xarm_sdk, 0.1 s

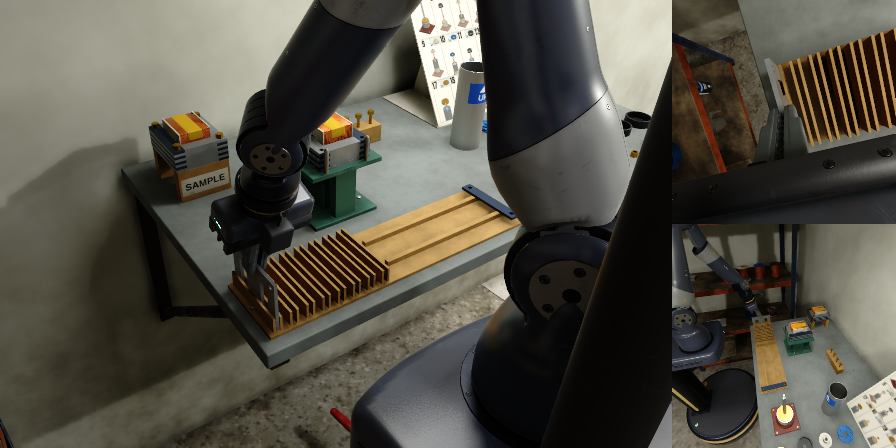R 404 144 80, 32 0 -95, 0 -100 0, 5. Base. Camera -153 405 566, 67 -47 -58, -56 -83 1
arm.set_servo_cartesian([403.8, 144.2, 79.9, -179.9, -19.0, 0.1])
arm.set_gripper_position(35)
base.move(0.0, 0.0, 0.0)

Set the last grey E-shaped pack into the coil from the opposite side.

arm.set_servo_cartesian([404.2, 143.6, 101.4, -179.9, -19.1, 0.1])
arm.set_gripper_position(2)
base.move(0.0, 0.1, 0.0)
